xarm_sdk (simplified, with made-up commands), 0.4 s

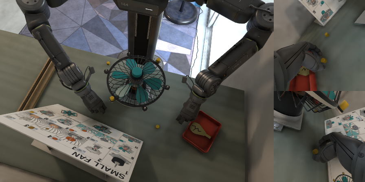R 582 -55 23, 0 0 -100, 51 86 0, 29, tips 13 18 104, 20 60 105, 5 60 105, -8 34 56, -18 33 50. L 528 308 24, 0 0 -100, -96 26 0, 28, tips 13 -19 104, 20 -60 105, 5 -60 105, -8 -34 55, -18 -33 49. Base. Camera 793 144 732, -42 -7 -90, -25 97 4
right.set_servo_cartesian([582.0, -54.5, 23.3, 179.8, -0.1, 149.3])
right.set_gripper_position(308)
right.move_thumb(12.9, 18.0, 104.0)
right.move_index(19.7, 60.0, 105.0)
right.move_middle(5.5, 59.7, 104.8)
right.move_ring(-8.4, 33.9, 55.6)
right.move_little(-17.9, 32.8, 50.2)
left.set_servo_cartesian([528.2, 308.2, 23.6, 179.9, 0.2, -105.3])
left.set_gripper_position(301)
left.move_thumb(12.7, -18.7, 104.2)
left.move_index(19.7, -59.9, 105.1)
left.move_middle(5.4, -59.7, 105.3)
left.move_ring(-8.4, -33.6, 55.2)
left.move_little(-18.4, -33.5, 49.1)
base.move(0.0, 0.0, 0.0)

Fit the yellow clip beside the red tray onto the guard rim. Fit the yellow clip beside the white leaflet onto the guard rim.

right.set_servo_cartesian([582.0, -54.7, 12.5, 179.8, -0.1, 149.3])
right.set_gripper_position(310)
right.move_thumb(12.8, 18.1, 104.0)
right.move_index(19.6, 60.5, 105.0)
right.move_middle(5.5, 59.7, 104.9)
right.move_ring(-8.4, 33.9, 55.7)
right.move_little(-18.0, 32.8, 49.7)
left.set_servo_cartesian([528.0, 308.1, 12.6, 179.9, 0.2, -105.3])
left.set_gripper_position(299)
left.move_thumb(12.9, -18.3, 104.0)
left.move_index(20.0, -60.5, 105.2)
left.move_little(-18.2, -33.5, 48.6)
base.move(-0.1, -0.1, 0.0)
